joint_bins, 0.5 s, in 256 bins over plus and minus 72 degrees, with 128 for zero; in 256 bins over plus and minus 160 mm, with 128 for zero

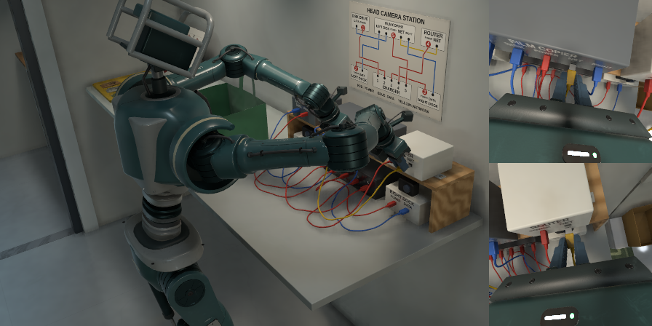R joints 109 54 -116 100 -108 54 -126, 586 -281 199, 56 1 -83, 1 -100 -1, 15. L joints 102 0 -108 76 -109 68 -96, 584 -60 198, 57 0 -82, 1 -100 0, 15. Torso joints 482. Base. Camera -390 -1240 933, 40 79 -46, 86 -49 -9

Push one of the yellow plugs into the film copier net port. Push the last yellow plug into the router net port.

125 123 129 118 131 126 123 0 126 125 128 117 129 126 120 0 128 128 128 128
